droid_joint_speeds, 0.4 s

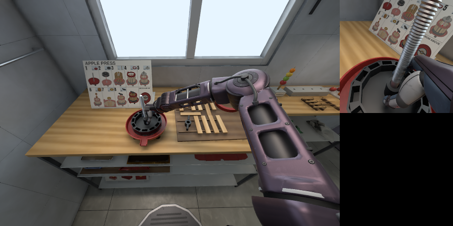R joints 102 14 -124 88 76 -20 75, 544 105 82, -17 39 -91, 91 40 0, 44, tips 13 10 105, 20 67 105, 5 68 105, -8 34 55, -18 33 50. Torso joints 601. Base. Camera 133 -5 525, 71 -3 -70, -4 -100 0

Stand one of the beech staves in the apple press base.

[0.16, 0.12, 0.06, 0.04, 0.47, -0.08, -0.44, 0.45, 0.000, 0.000, 0.000, 0.000, 0.000, 0.000, 0.000, 0.000, 0.000, 0.000, 0.000, 0.000, 0.000, 0.000, 0.000, 0.000, 0.000, 0.000, 0.000]
